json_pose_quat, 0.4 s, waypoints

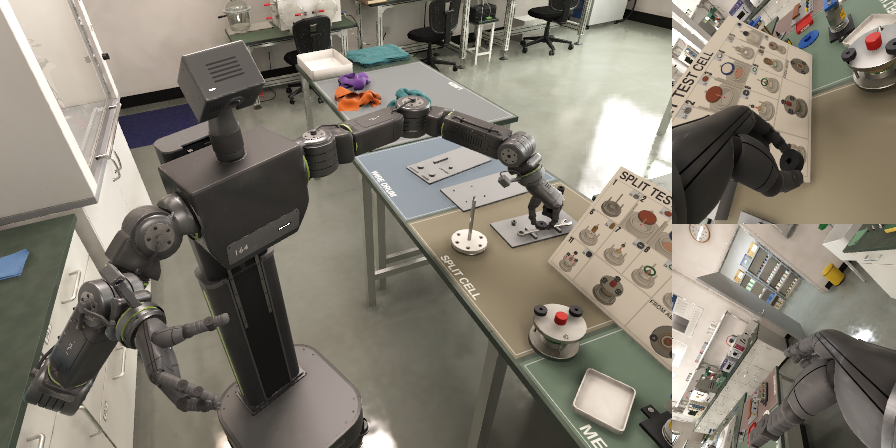R 475 -274 409, 69 73 5, 71 -65 -27, 81, tips 13 -10 103, 18 89 104, 3 90 105, -11 90 102, -24 88 86. L 492 569 154, 0 0 -100, -98 -18 0, 12, tips 13 -21 105, 13 -56 106, 5 -37 55, -8 -35 50, -18 -34 45. Base. Camera 848 -350 852, -63 49 -60, 65 75 -8
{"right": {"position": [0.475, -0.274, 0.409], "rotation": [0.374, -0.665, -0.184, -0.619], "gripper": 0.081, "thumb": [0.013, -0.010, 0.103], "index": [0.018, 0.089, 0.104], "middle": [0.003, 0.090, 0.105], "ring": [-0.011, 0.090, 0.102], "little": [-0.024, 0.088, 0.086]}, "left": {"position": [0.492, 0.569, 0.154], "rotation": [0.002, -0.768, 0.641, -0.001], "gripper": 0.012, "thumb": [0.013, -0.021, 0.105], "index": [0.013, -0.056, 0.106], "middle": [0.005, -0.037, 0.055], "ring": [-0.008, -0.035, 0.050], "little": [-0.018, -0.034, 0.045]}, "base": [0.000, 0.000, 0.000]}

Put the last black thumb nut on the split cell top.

{"right": {"position": [0.474, -0.273, 0.409], "rotation": [0.373, -0.666, -0.185, -0.619]}, "left": {"position": [0.491, 0.569, 0.153], "rotation": [0.001, -0.768, 0.641, -0.002], "gripper": 0.000, "thumb": [0.013, -0.027, 0.103], "index": [0.014, -0.050, 0.104]}, "base": [-0.049, -0.020, -0.133]}
